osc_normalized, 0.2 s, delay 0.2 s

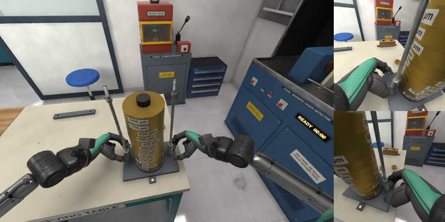R 387 -102 864, 0 63 -78, 100 0 0, 35, tips 15 27 124, 25 80 127, 6 73 127, -10 40 66, -21 40 59. L 423 73 864, 0 -66 -76, -100 0 0, 38, tips 17 -14 126, 23 -67 126, 6 -67 125, -10 -40 66, -21 -39 59. Base. Camera 137 -16 1310, 72 -15 -68, -18 -98 2

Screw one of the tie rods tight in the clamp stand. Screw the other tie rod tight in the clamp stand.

[0.135, 0.075, -0.003, 0.000, 0.000, 0.000, 0.57, 0.000, 0.000, 0.000, -0.003, -0.019, -0.010, 0.000, 0.037, 0.016, 0.000, 0.000, 0.000, 0.000, 0.000, 0.000, -0.140, -0.022, -0.004, 0.000, 0.000, 0.000, 0.56, 0.000, 0.021, 0.008, 0.000, 0.000, 0.000, 0.000, 0.000, 0.000, 0.000, 0.000, 0.000, 0.000, 0.000, 0.000, 0.000, 0.000, 0.000]
